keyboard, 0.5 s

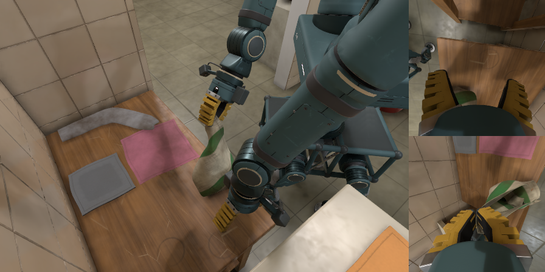R -1 428 419, -44 75 -49, 51 66 55, 0. L 66 556 237, -7 100 -6, -82 -9 -57, 79. Camera 1231, -2 76 65, 100 3 0

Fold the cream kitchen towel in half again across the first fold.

R> a25 r82 s22 i4 q3 l2 x1 L> x1
